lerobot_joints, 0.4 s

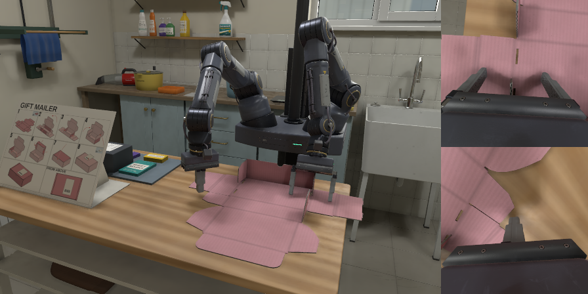R joints -5 66 -5 60 -18 57 -33, 625 -165 28, 0 0 -100, 72 -70 0, 0. L joints -35 59 -41 116 -32 -15 47, 506 165 18, 49 0 -87, 1 -100 0, 110. Torso joints 579. Base. Camera 1515 272 498, -88 -36 -32, -39 92 1
{"right_j1.pos": -5.3, "right_j2.pos": 65.6, "right_j3.pos": -5.5, "right_j4.pos": 59.5, "right_j5.pos": -18.1, "right_j6.pos": 57.3, "right_j7.pos": -32.7, "right_grip.pos": 0, "left_j1.pos": -35.4, "left_j2.pos": 58.6, "left_j3.pos": -41.4, "left_j4.pos": 116.4, "left_j5.pos": -32.4, "left_j6.pos": -15.4, "left_j7.pos": 46.8, "left_grip.pos": 100, "t1.pos": 578.6, "forward.pos": 0.0, "left.pos": 0.0, "turn_left.pos": 0.0}

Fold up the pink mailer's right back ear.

{"right_j1.pos": -5.0, "right_j2.pos": 66.6, "right_j3.pos": -5.7, "right_j4.pos": 60.4, "right_j5.pos": -18.2, "right_j6.pos": 55.3, "right_j7.pos": -31.8, "right_grip.pos": 0, "left_j1.pos": -37.0, "left_j2.pos": 62.4, "left_j3.pos": -43.6, "left_j4.pos": 117.3, "left_j5.pos": -29.2, "left_j6.pos": -19.8, "left_j7.pos": 46.8, "left_grip.pos": 100, "t1.pos": 577.6, "forward.pos": 0.0, "left.pos": 0.1, "turn_left.pos": 0.0}
